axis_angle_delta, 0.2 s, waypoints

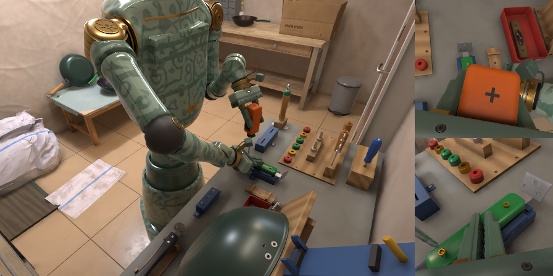R 437 48 68, 46 75 -48, 85 -52 0, 5. L 394 53 236, 61 -22 -76, -35 -94 0, 42. Base. Camera 667 -634 700, -46 66 -60, 82 57 0

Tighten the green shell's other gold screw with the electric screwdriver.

right position: 0.0 -0.1 -0.3; rotation: -0.75 0.66 -0.05 0.4; gripper: 0.7
left position: -0.1 0.0 -0.7; rotation: -0.02 1.00 0.03 0.1; gripper: 3.2
base: 0.0 0.0 0.0
